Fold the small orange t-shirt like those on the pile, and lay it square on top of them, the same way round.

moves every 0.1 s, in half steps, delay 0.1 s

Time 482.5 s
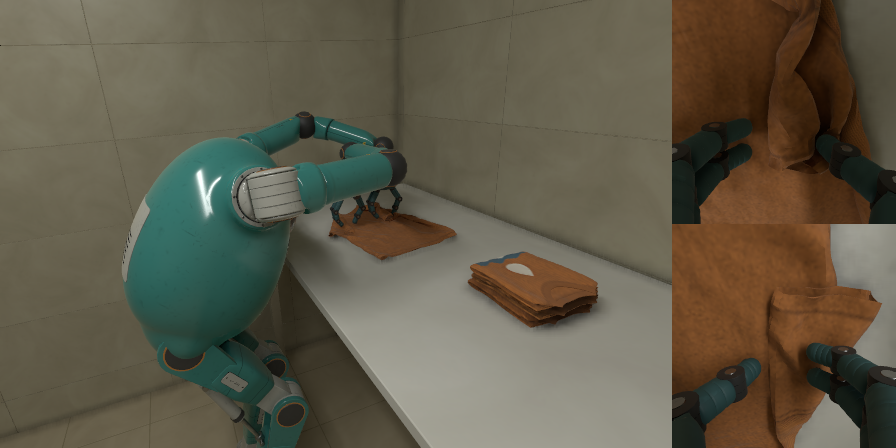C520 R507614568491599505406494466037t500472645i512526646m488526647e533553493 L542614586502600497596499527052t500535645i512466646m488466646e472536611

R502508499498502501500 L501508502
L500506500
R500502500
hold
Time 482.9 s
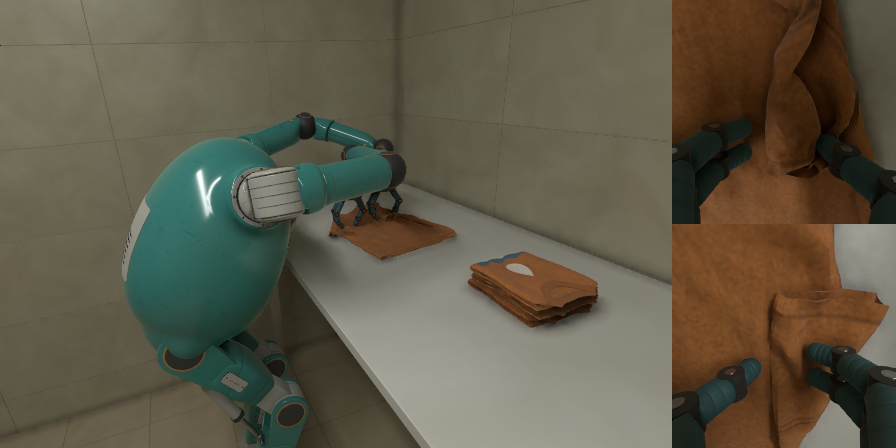C520 R508616567491599504406493467037t500472645i512526646m488526647e533554493 L542616586502600497596499527052t500535645i512466646m488466646e473537611

hold
Rt500502500i500498500m500498500 Lt500498500i500502500m500502500
R500502500t500505500i500495500m500495500 Lt500495500i500505500m500505500
R501504502 L498502501
Rt500505500i500495500m500495500 Lt500495500i500505500m500505500
Rt500505500i500495500m500495500 Lt500495500i500505500m500505500
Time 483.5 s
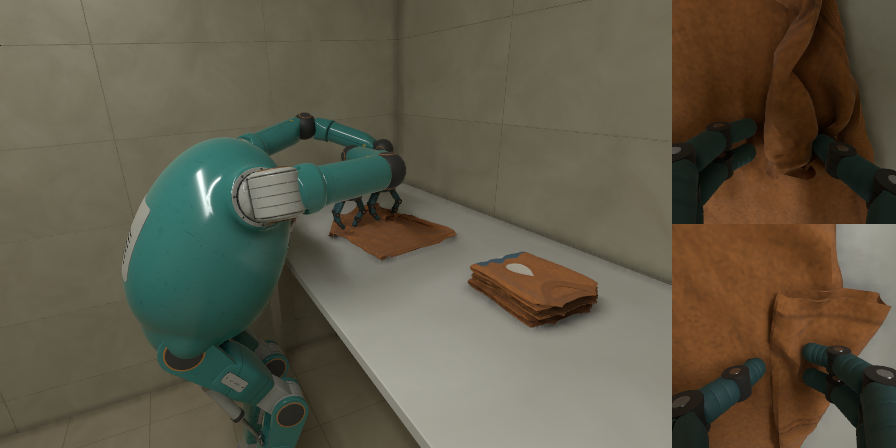C520 R508617568491599504406493467028t500477645i512522646m488522647e533555493 L542616586502600497596499527044t500531645i512470646m488470646e473537612

Rt500505500i500495500m500495500 Lt500495500i500505500m500505500
Rt500505500i500495500m500495500 Lt500495500i500505500m500505500
Rt500505500i500495500m500495500 Lt500495500i500505500m500505500
Rt500505500i500495500m500495500 Lt500495500i500504500m500505500
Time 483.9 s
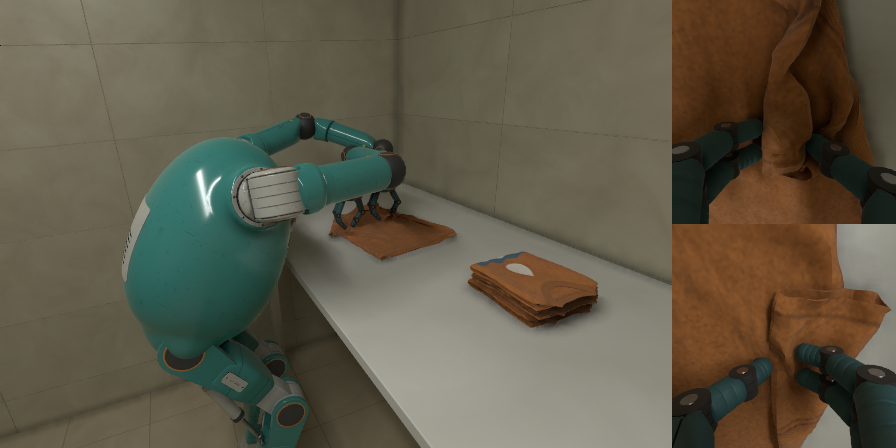C520 R508617568491599504406493467017t500482645i512517647m488517647e533555493 L542616586502600497596499527033t500526645i512476646m488475646e472537612

Rt500505500i500495500m500495500 Lt500495500i500504500m500505500
Rt500505500i500495500m500495500 Lt500495500i500504500m500505500
Rt500505500i500495500m500495500 Lt500495500i500504500m500505500
Rt500505500i500495500m500495500 Lt500495500i500504500m500505500
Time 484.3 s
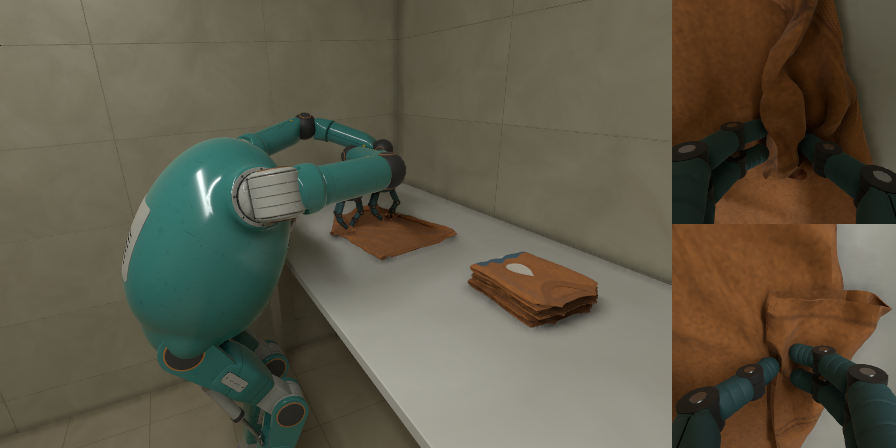C520 R508617568491599504406493467006t500488646i512511647m488511647e533555493 L542616586502600497596499527022t500520645i512481646m488481646e472537612

Rt500505500i500495500m500494500 Lt500495500i500504500m500505500
Rt500505500i500495500m500494500 Lt500495500i500504500m500505500
Rt500506500i500494500m500494500 Lt500495500i500504500m500505500
Rt500506499i500494499m500493499 Lt500495500i500505500m500505500
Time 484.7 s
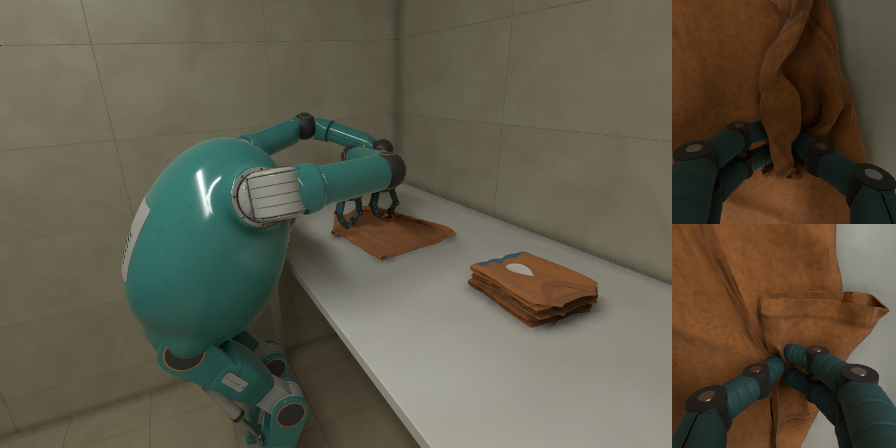C520 R508617568491599504406493467000t500492646i512507647m488507648e533555493 L542616586502600497596499527011t500514645i512485646m488487647e472537612

Rt500503499i500497499m500496499 Lt500495500m500505500
Rt500513494i500489495m500489495 Lt500495500i500505500m500505500
Rt500522488i500482491m500482491 Lt500495500i500505500m500505500
Rt500528483i500478488m500477487 Lt500494500i500505500m500506500
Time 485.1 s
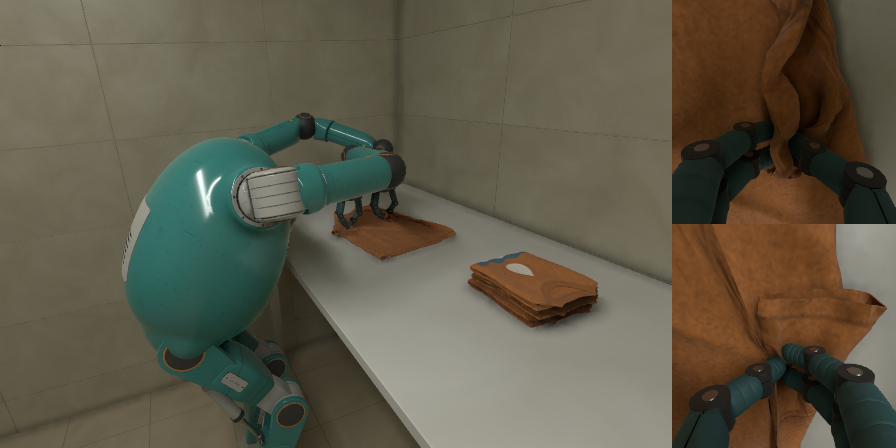C520 R508617568491599504406493467000t500493646i512505647m488505648e533555493 L542616586502600497596499527002t500510646i512489647m488491647e472537612

Lt500494500i500505500m500506500
Lt500497499i500506500m500507499
Li500507499m500508498
Li500508499m500504498
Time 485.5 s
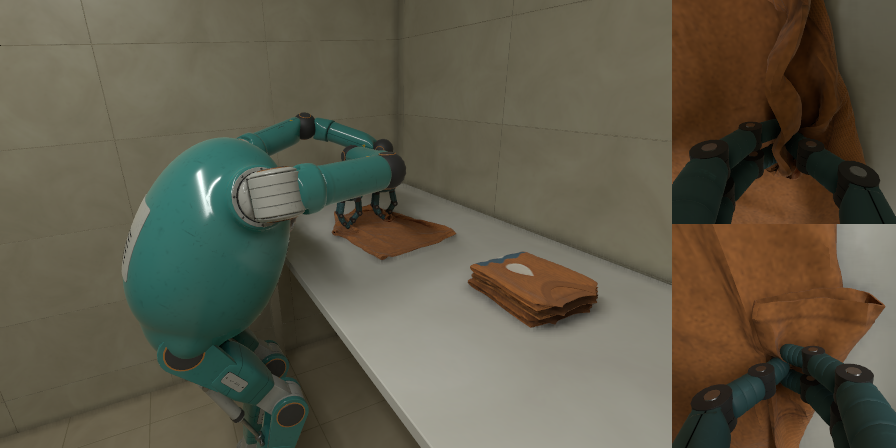C520 R508617568491599504406493467000t500496646i512505647m488503647e533555493 L542616586502600497596499527000t500509648i512492648m488493648e472537612

Lt500489496i500506497m500508497
Lt500479490i500513493m500515493
Lt500471484i500519489m500521489
Lt500470482i500521488m500523487
hold
Lt500472483
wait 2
R500498500 L500498500500498500500
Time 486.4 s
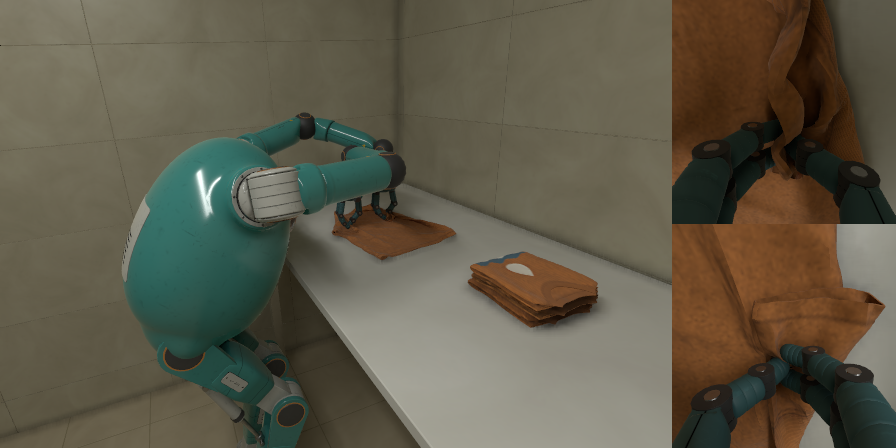C520 R508617568491599504406493467000t500496646i512505647m488503647e533555493 L542616586502600497596499527000t500507647i512494647m488495648e472537612

R500492500 L503492501
R497486499500502500500 L503486503500496500500
R496484500502504499500 L504482505502496499500
R496482501502504499500 L502480506502494499500
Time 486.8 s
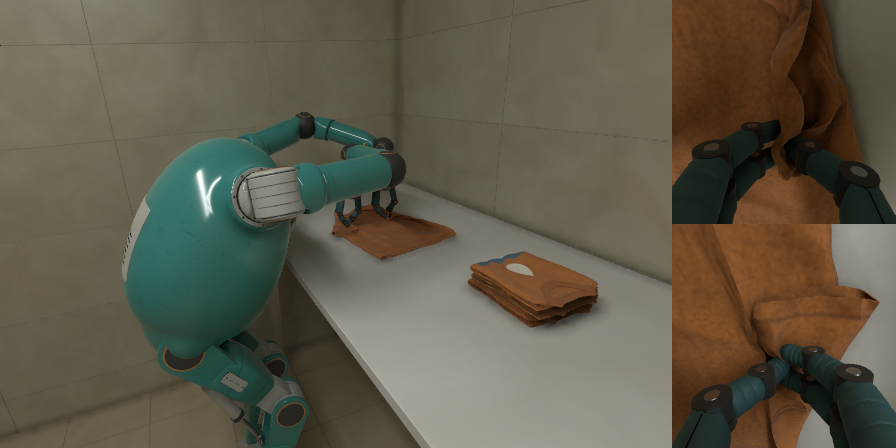C520 R507615568491599504406493468000t500496646i512505647m488503647e533554493 L542614586502600497596499529000t500507647i512494647m488495648e472536611

R496480501502504499500e501482497 L502478506502494499500
R496480500502504499500 L504478505500494500500
R496480500502504499500 L504478505500494500500
R496480501502504499500 L502480506
